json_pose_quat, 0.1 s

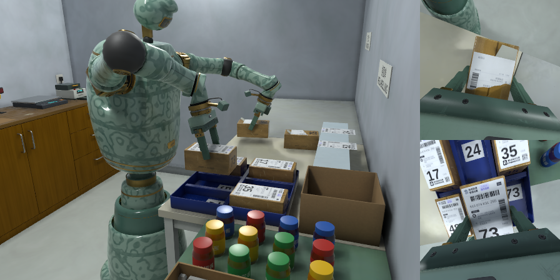R 395 -184 145, 24 0 -97, 0 -100 0, 82. L 381 398 79, -40 -5 -92, -12 99 0, 81. Base. Camera 737 -1071 475, -35 89 -30, 93 36 -2
{"right": {"position": [0.395, -0.184, 0.145], "rotation": [0.002, -0.992, 0.002, -0.123], "gripper": 0.082}, "left": {"position": [0.381, 0.398, 0.079], "rotation": [0.205, 0.061, -0.977, 0.011], "gripper": 0.081}, "base": [0.000, 0.000, 0.000]}

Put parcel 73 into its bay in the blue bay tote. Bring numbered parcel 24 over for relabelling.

{"right": {"position": [0.395, -0.195, 0.145], "gripper": 0.077}, "left": {"position": [0.384, 0.388, 0.080], "rotation": [0.205, 0.063, -0.977, 0.012], "gripper": 0.076}}
